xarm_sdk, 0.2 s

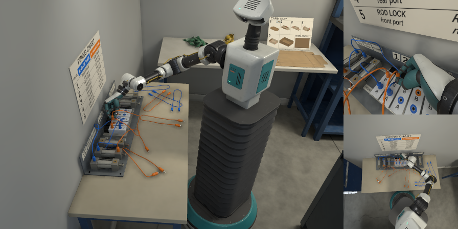R 506 -467 951, 34 50 -80, 84 -55 2, 2, tips 15 34 124, 16 58 126, 7 45 63, -10 43 56, -22 42 50. Base. Camera 1034 603 1864, -53 -58 -61, -75 66 2
arm.set_servo_cartesian([505.8, -466.5, 950.6, 178.9, -37.3, 57.6])
arm.set_gripper_position(21)
arm.move_thumb(15.1, 34.1, 124.0)
arm.move_index(15.8, 57.6, 125.5)
arm.move_middle(6.9, 45.4, 62.9)
arm.move_ring(-10.3, 43.3, 55.5)
arm.move_little(-22.1, 42.2, 50.5)
base.move(0.0, 0.0, 0.0)

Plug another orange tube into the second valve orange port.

arm.set_servo_cartesian([507.7, -465.1, 954.0, 178.9, -37.3, 57.6])
arm.set_gripper_position(0)
arm.move_thumb(16.2, 45.0, 121.2)
arm.move_index(17.3, 46.2, 121.4)
arm.move_middle(6.8, 45.0, 63.3)
arm.move_ring(-10.6, 42.8, 55.3)
arm.move_little(-21.7, 42.2, 50.4)
